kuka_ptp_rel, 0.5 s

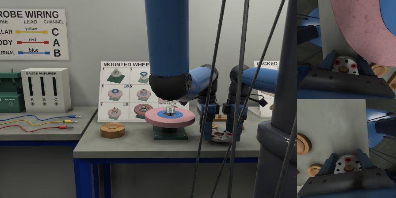R joints -17 -15 107 2 -90 -59, 328 -130 30, 1 4 -100, -97 24 0, 66. L joints -41 1 90 2 -91 -63, 352 -31 30, -2 -3 -100, 97 -23 -1, 65. Torso joints 828. Base. Camera -420 346 379, 95 -19 -25, -20 -98 1

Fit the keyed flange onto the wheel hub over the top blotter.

R: PTP_REL {A1 -3.02, A2 -2.45, A3 1.86, A4 -0.76, A5 1.64, A6 22.43}
R: GRIP(65.1)
L: PTP_REL {A1 0.56, A2 3.02, A3 -3.59, A4 0.14, A5 -0.46, A6 -19.96}
L: GRIP(63.7)
